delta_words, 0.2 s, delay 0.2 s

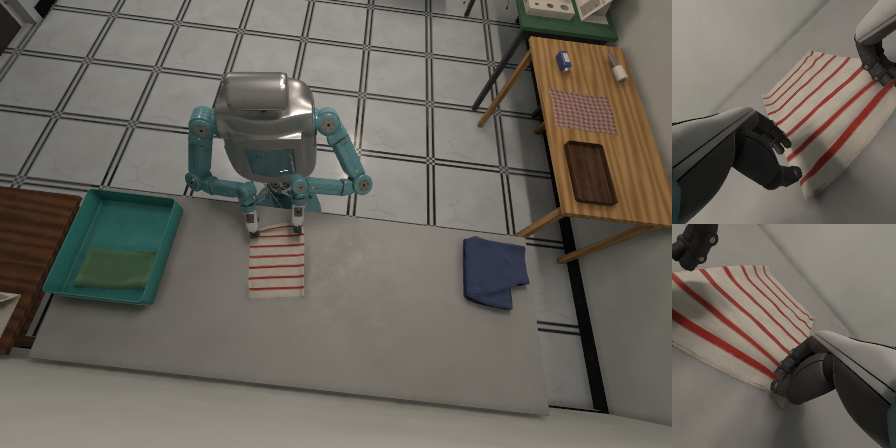R -284 1378 530, 0 100 1, 6 1 -100, 1, tips 16 39 123, 21 55 124, 4 55 124. L -95 1342 548, 0 100 1, -6 -1 100, 31, tips 15 -24 124, 21 -70 125, 4 -70 125. Base. Camera 2195, 6 92 38, 100 -6 0

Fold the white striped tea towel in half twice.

R down 1 close 1t501514495i499491496m499497498 L away 2 tipaway 0 open 9t500505500i500496500m500496500 B500500500
